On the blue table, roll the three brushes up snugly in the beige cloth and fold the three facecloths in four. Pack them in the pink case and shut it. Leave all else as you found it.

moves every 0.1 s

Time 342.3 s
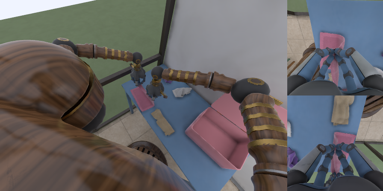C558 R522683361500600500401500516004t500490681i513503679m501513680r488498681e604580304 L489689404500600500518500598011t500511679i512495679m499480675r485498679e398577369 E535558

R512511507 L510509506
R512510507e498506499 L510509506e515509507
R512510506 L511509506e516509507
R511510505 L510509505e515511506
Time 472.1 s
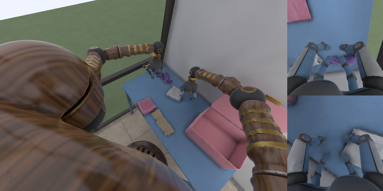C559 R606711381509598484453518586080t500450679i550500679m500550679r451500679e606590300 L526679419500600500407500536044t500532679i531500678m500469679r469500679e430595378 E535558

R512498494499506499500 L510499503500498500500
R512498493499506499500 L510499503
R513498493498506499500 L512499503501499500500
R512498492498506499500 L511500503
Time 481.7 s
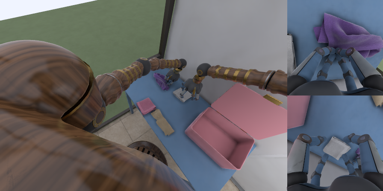C558 R593682366500600500457500590080t500450679i550500679m500550679r451500679e635560284 L567715426481598509402481500004t500513680i512501679m500489678r487501679e497606368 E535558

Lt500499499
Li499498501
Li499498500m501497501
L499498497t500502499i502497500m501495501r499499499
L498494498t500507499i509497499m501488501r493499499
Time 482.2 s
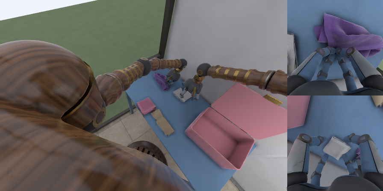C558 R593682366500600500457500590080t500450679i550500679m500550679r451500679e635560284 L568715426481598509402481500006t500513679i512501679m500488679r486500679e497606368 E535558

L498488498t500510499i517498499m501481501r488500499
L498483498t500516500i521500499m500475500r484500500
L497482499i513501501m500487500r487500501
L493485500498500497500m500496500
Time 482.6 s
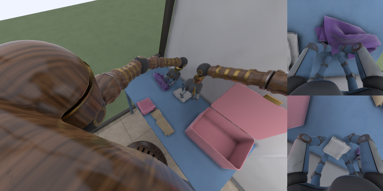C558 R593682366500600500457500590080t500450679i550500679m500550679r451500679e635560284 L567710426481598509402481500044t500529678i531499678m500466679r472500678e493605371 E535558

L489488500496500493500i501501501m500502500
L486489500496500492500e472501508
L486488499496500492500e473500507
L488488500496500491500
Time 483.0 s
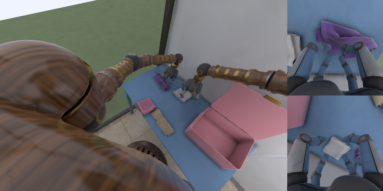C559 R593682366500600500457500590080t500450679i550500679m500550679r451500679e635560284 L562705426492600504400492501044t500531679i532500679m500468679r468500679e479604375 E535558

L489490499496499492500
L493493499
L498496499499500498500
hold
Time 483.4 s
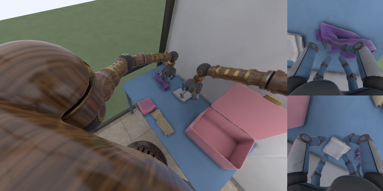C558 R593682366500600500457500590080t500450679i550500679m500550679r451500679e635560284 L560703426500600500400500500044t500531679i532500679m500468679r468500679e471605376 E535558

hold
L505503498500494503500t500498500i498500500m500502500r502500500
L510508498499487505500i496500499m500503499r504500499
L512510498499485506500t500495498i492500497m500508497r509500497
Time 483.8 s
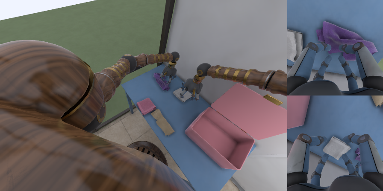C558 R593682366500600500457500590080t500450679i550500679m500550679r451500679e635560284 L562705426497600499400497491041t500530679i530500679m500469678r470500679e477606375 E535558

L511509498500485506500t500499500i499500500m500501500r501500500
L509510498500489505500t500501501r498500501
L505512498500493503500
L501514497
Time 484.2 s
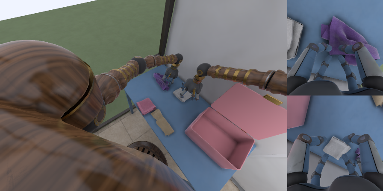C558 R593682366500600500457500590080t500450679i550500679m500550679r451500679e635560284 L565711426490599496404489474039t500529679i529500678m500471678r471500679e491606371 E535558

L499513498501499500500
L499507499
hold
Lm499499501r499500500
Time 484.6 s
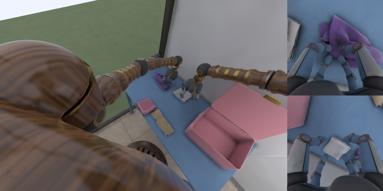C558 R593682366500600500457500590080t500450679i550500679m500550679r451500679e635560284 L565715426490599497404489473039t500529679i529500678m501471678r471500679e493608369 E535558

hold
Lt500497499i498500500m499500501r502500500
Lt500495500i496500500m500503501r504500500
L498499497500500499500t500495500r504500500
Lt500496500i496500500m500503501r505500500
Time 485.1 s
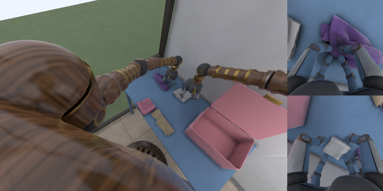C558 R593682366500600500457500590080t500450679i550500679m500550679r451500679e635560284 L565715426491600497404490473031t500525679i526500679m500474678r474500679e492608369 E535558

L497499498t500495500i496500500m500504501r505500500
L497500498501500499500t500495500i496500500m500504500r505500500
Lt500495500i495500500m500505500r505500500
Lt500495500i495500500m499504500r505500500
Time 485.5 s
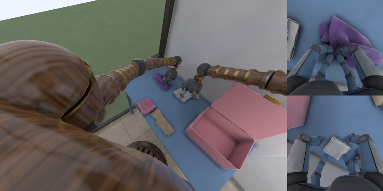C558 R593682366500600500457500590080t500450679i550500679m500550679r451500679e635560284 L565715426492600498404492473020t500519679i522500679m501479678r479500679e490609370 E535558

L498500497t500495500i495500500m499504500r505500500
L498500497500500499500t500495500i495500500m500504500r506500500
L497500497t500494500i495500500m500504501r506500500
L497500497500500499500t500494499i495500499m501505500r506500499
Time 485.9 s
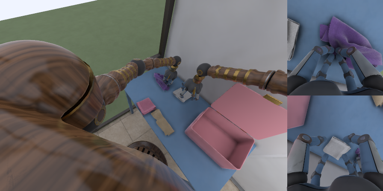C558 R593682366500600500457500590080t500450679i550500679m500550679r451500679e635560284 L565715426493600498404493473011t500514680i517500679m499483679r484500680e488609370 E535558

Lt500493499i494500499m501506499r507500499
L498501498t500493499i494501499m501507499r507500499
L498502498500500499500t500497499i494501499r507500499
L497502497t500499499i499501499m500502499r509500501
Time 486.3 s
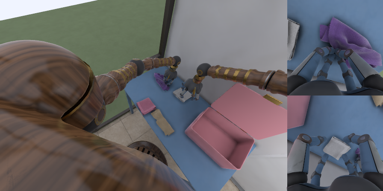C558 R593682366500600500457500590080t500450679i550500679m500550679r451500679e635560284 L564715426494600498404494472004t500510680i514499680m500487680r488500681e487610371 E535558

Lt500494497i493501496m500507496r508500496
L498503497500501500500t500490496i488501494m500511494r511500492
L498504497t500488494i485501492m499514492r513501488e508500497
Lr514501490
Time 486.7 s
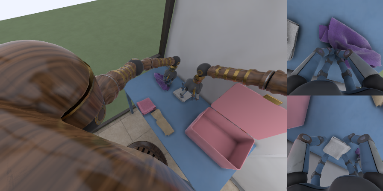C558 R593682366500600500457500590080t500450679i550500679m500550679r451500679e635560284 L564715426495600499404495473000t500508680i513498679m500490679r489499681e485609371 E535558

hold
hold
L498496498500500499500
L498489497500500498500
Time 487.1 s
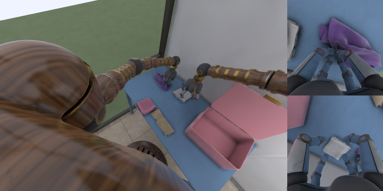C558 R593682366500600500457500590080t500450679i550500679m500550679r451500679e635560284 L564714426495600499404495473000t500507679i512499679m500490678r489498680e484609372 E535558

L498485498501500497500
L498482499
L498481498500500498500
L499483498500500498500i487501493
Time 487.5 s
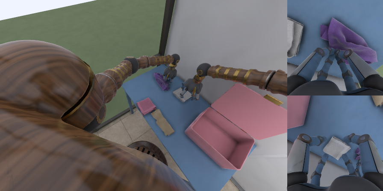C558 R593682366500600500457500590080t500450679i550500679m500550679r451500679e635560284 L563708426499600500404499473000t500507679i512499679m500490678r488498681e477608374 E535558

L499489499
hold
hold
Lt500493496i491501495m500508496r512502493
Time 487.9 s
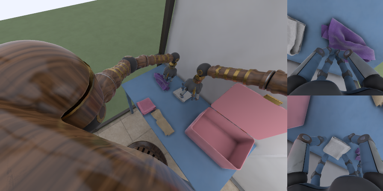C558 R593682366500600500457500590080t500450679i550500679m500550679r451500679e635560284 L563706426500600500404500473000t500507679i512499679m500490678r488498681e476607374 E535558

L500498498t500496498i495501497m500504498r508502496
L501498498500502500500t500504499i501500498m501497499r500502497
L501497497500504500500t500515501i513500499m501485500r487502498
L501497497501504500500t500522500i520500499m500478500r485502497
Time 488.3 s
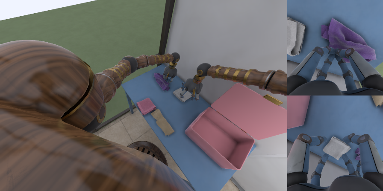C558 R593682366500600500457500590080t500450679i550500679m500550679r451500679e635560284 L564706426500600500403499475003t500510679i515499679m501488678r487499680e476607374 E535558

L501497498501504500500i518500501m500480501r480501500
L501497498500505499500t500513499
L501497498500504499500t500506499r492500501
L501498498500502500500i501501500m499499500
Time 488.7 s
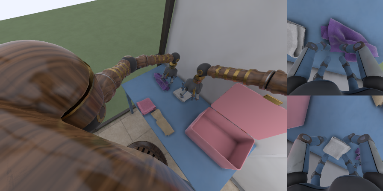C558 R593682366500600500457500590080t500450679i550500679m500550679r451500679e635560284 L564706425500600500402500482047t500533679i534499679m501466679r466500679e475607374 E535558

Lm499500500
hold
hold
L502501499500502504500t500496500i495500500m500505500r505500500
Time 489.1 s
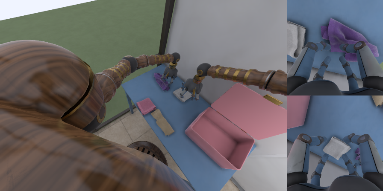C558 R593682366500600500457500590080t500450679i550500679m500550679r451500679e635560284 L564706425500600500402500483048t500534678i534500679m500466679r466500679e476607374 E535558

L505505500500503508500
L508506499501503509500t500496500i495500500m500505500r505500500
L507506499501503509500t500496500i495500500m500505500r505500500
L504506500501502506500t500496500i495500500m500505500r505500500
